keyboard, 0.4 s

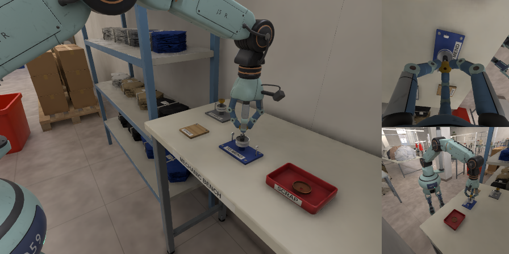R 151 296 577, -1 100 0, -96 -1 -27, 19, tips 0 -18 146, 15 9 146, -16 9 146. Base. Camera 390, -1 46 89, 100 3 0

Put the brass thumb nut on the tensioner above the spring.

> f8 x15
